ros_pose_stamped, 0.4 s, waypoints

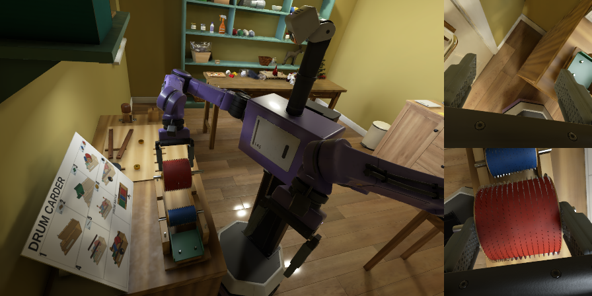R 467 -129 211, 13 35 -93, 93 -37 0, 91. L 490 270 295, 50 1 -87, 3 -100 0, 94. Base. Camera 754 355 698, -58 -57 -58, -76 64 13
right_pose: {position: {x: 0.4669, y: -0.1294, z: 0.2113}, orientation: {x: -0.813, y: -0.551, z: -0.157, w: 0.109}}
right_gripper: {position: 0.0908}
left_pose: {position: {x: 0.4901, y: 0.2703, z: 0.2947}, orientation: {x: -0.966, y: -0.015, z: -0.258, w: 0.003}}
left_gripper: {position: 0.0940}
base: {forward: 0.0000, left: 0.0000, turn_left: 0.000}

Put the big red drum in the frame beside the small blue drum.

right_pose: {position: {x: 0.4721, y: -0.1077, z: 0.1913}, orientation: {x: -0.817, y: -0.543, z: -0.160, w: 0.110}}
right_gripper: {position: 0.0816}
left_pose: {position: {x: 0.4894, y: 0.2696, z: 0.2952}, orientation: {x: -0.966, y: -0.015, z: -0.258, w: 0.002}}
base: {forward: 0.0000, left: 0.0000, turn_left: 0.001}
